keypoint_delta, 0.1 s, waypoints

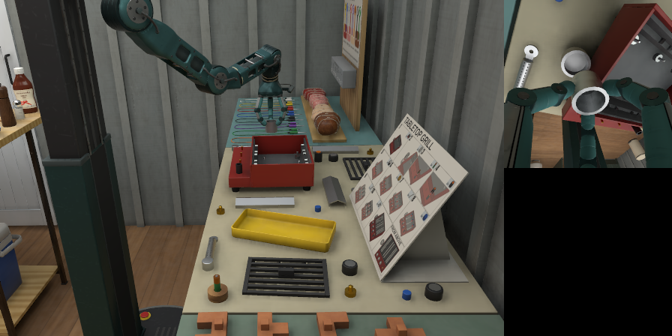R 55 486 1582, 0 97 -26, -2 -26 -96, 38, tips 0 -26 152, 25 14 152, -23 14 152. Base. Camera 627, -1 39 92, 100 3 0

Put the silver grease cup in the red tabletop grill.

R500530500500496485500504515t500508497i490494496m510495496 B501500500
